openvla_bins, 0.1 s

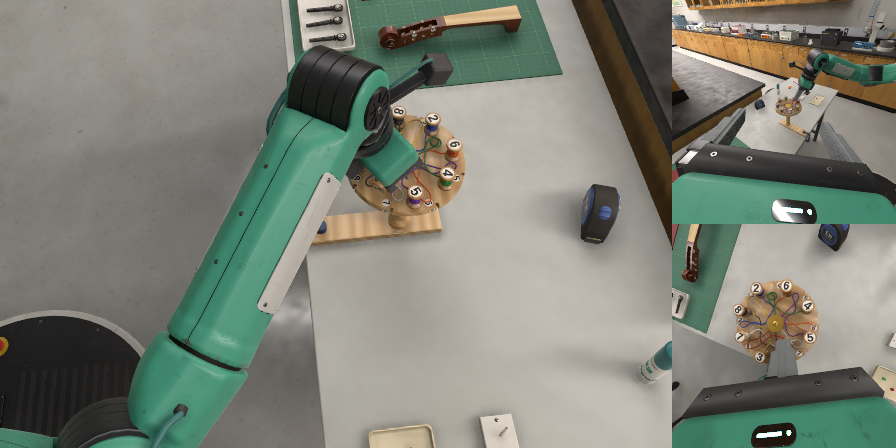R 63 -70 791, 30 22 93, 61 71 -36, 0. L -160 -467 767, 65 75 -12, -76 64 -13, 110. Camera 857, -2 -50 -87

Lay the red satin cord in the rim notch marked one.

128 128 128 129 128 127 0 128 128 128 128 128 128 255
